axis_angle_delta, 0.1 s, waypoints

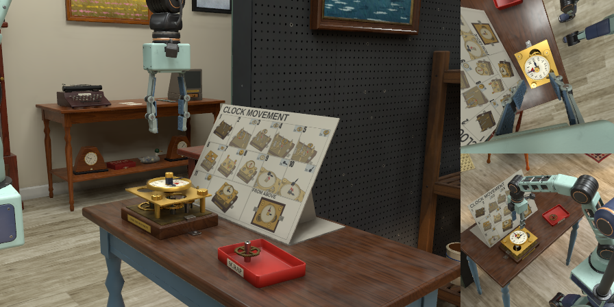R 485 186 245, 0 0 -100, -100 5 0, 60. Base. Camera -32 -847 395, 55 81 -19, 83 -56 1

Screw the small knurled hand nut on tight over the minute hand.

done
